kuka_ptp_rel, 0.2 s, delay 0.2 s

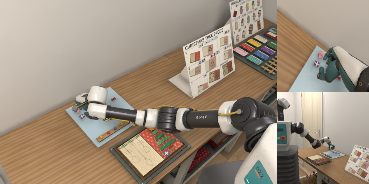R joints 30 34 57 3 -63 47, 510 -613 37, 0 0 -100, 52 -86 0, 15, tips 17 25 107, 17 68 108, 7 43 74, -10 40 66, -21 39 60. Torso joints 365. Base. Camera 488 211 1008, -20 -68 -71, -98 19 9

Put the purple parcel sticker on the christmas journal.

PTP_REL {A1 1.79, A2 -1.58, A3 -3.96, A4 -1.87, A5 2.46, A6 0.00}
GRIP(15.4)
